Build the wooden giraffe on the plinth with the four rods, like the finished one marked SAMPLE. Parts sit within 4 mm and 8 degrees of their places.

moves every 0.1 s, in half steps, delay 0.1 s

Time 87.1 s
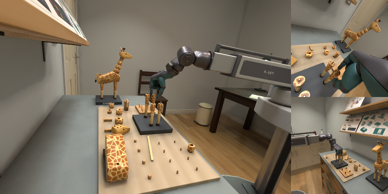C516 R517544431492600494428498569013t515525622i515570623m506536586r492531579l482532570e569497419

R484474485500494500500
R481478482500494500500
R487488489500496500500
R495496497
hold
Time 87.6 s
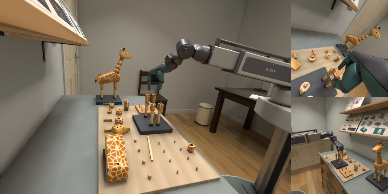C516 R513538428492600494425498566013t515525622i515570623m506536587r492531579l482532570e565492417

hold
Ri500501500
Rt500496501i500506501m500502504r500500501
Rt500486502i500516500m499510517r499504514l500501505
Rt500474502i502525498m498536533r496523535l497509521
Rt500474500i505526496m498557531r495557540l491538534
Rt500479498i505518496m499549517r496560527l492560524
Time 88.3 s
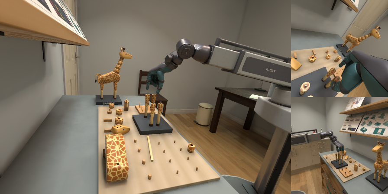C516 R513538428492600494425498566040t515511624i516586623m505548606r490537596l480533579e566492417

Ri504509498m500529504r497545507l494554507
Rm500517499r501525497l496532495
Rt500498499l499514494
R498500499t500501499i500498500m500500499r502504498l499502499
R488494485500496500500t500504500i500495502m500492500r501496499l500498501
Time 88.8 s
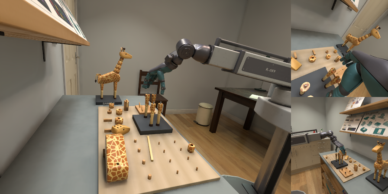C516 R513538428492600494425498566093t515491622i521603619m504601624r486602621l472597601e566492417

R474490463500490500500t500508500i500493502m500489500r500492499l500494503
R463496437502482500500t500506500i500492502m500496500r500490499l500495503
R459508418504474499500t500505500i500493502m500496500r500496500l500499500
R458518407504466499500t500505500i500499500r500496500l500499501
R460524407501464498500i500499500r500498500
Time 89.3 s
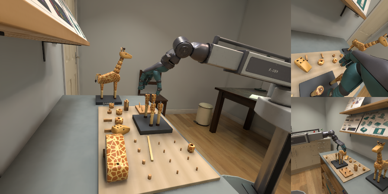C516 R506537415494600495417497556080t515499622i521594622m504594623r488594619l472594603e560491408

R462528408501462498500i500497501m500501500
R465528410502460500500t500504501i500495501m500500499
R468528413502460500500t500501500i500499500
R470530413502462500500m500499500
R470530413502462500500
